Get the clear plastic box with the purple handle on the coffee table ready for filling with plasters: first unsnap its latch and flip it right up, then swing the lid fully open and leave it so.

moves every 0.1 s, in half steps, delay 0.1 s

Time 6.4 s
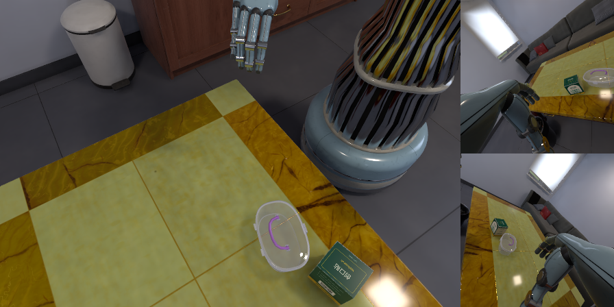C557 R514611392500600500478500402108t516523626i525655627m507655627r489656622l472656603e525540499 L611613346500600500522500597108t516477626i525345627m507345627r489344622l472344603e669608423

hold
Ri499500500m500498500
Ri497500500m499478502r500488503l500497502
Ri494500500m498444491r499453501l502470515
Ri493500500m500427472r500421478l507428508
Ri494500500m502439455r501423450l509412473
Rr501455452l505439449
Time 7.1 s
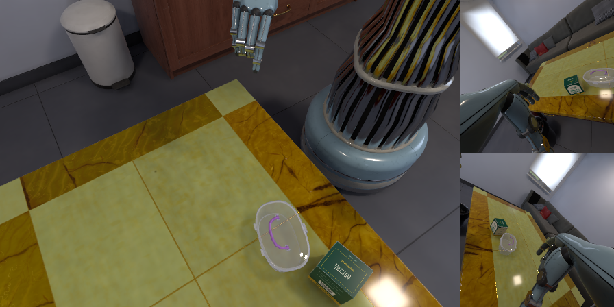C557 R514611392500600500478500402079t516522626i517655627m506580602r488578603l478585612e525540499 L611613346500600500522500597108t516477626i525345627m507345627r489344622l472344603e669608423

Rm501489481r502485471l502475456
Rm500497494r501498492l501496480
Rr501499497l502500496
R509506479500498500500t500511501i500488500l501500494
R525520439502496501500t500511500r500500498
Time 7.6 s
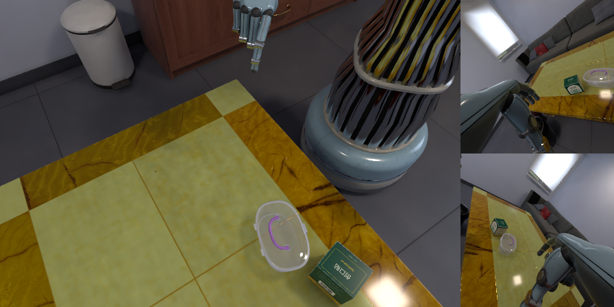C557 R514612390500600500478500402070t516525627i516653627m507569582r490563573l479561567e525542498 L611613346500600500522500597108t516477626i525345627m507345627r489344622l472344603e669608423

R534528412505492503500t500511500i500488500
R539528405505488503500t500512500i500488500
R539526405505486503500i500488500
R539528405507484504500i500488500
R539528407509480504500i500489500
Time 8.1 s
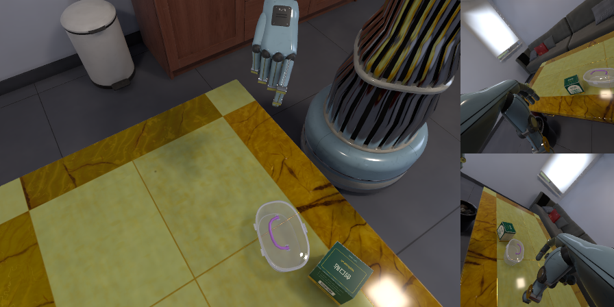C557 R524620365497600506489506401044t516540629i516632627m507569582r490563571l479561563e514559472 L611613346500600500522500597108t516477626i525345627m507345627r489344622l472344603e669608423

R539528407510476506500t500504498i500495500
R538528409510472508500t500508500i500496500
R539526413511468510500t500502500i500497500m500500499
R536524420511468510500t500502500i501495500m500499496r500500496l501500496
R533522429511468510500t500505500i500499500m500499500r500500501l501500500
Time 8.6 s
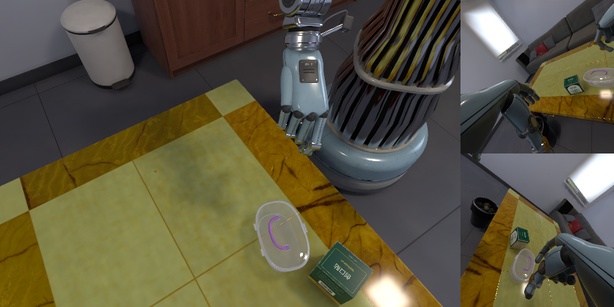C557 R534628341486598516515518403034t516546628i516623627m507569581r490563571l479561562e511565441 L611613346500600500522500597108t516477626i525345627m507345627r489344622l472344603e669608423

R529520438509466512500r500500501
R527518445509466512500m500500501
R524514452509466512500t499500500
R522512459507466512500t499501500i500498500m500499497r500500498l501500498
R520512466508466514500t499503500i500501500m500499500r499500500l501500500
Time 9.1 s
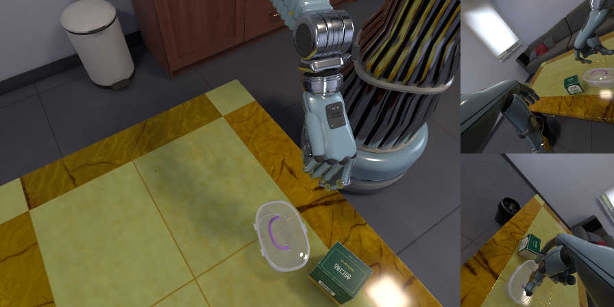C557 R540633326469593518543530415030t516550628i516624627m507569582r491563571l479561563e516566419 L611613346500600500522500597108t516477626i525345627m507345627r489344622l472344603e669608423

R517510471506466515500t499503500i500498500m500499499r500500499l501500499
R514508476506466513500t500503500i500501500m500500501r500500501l501500501
R511508480506466513500i500501500
R512508482504466515500
R511506487502466516500
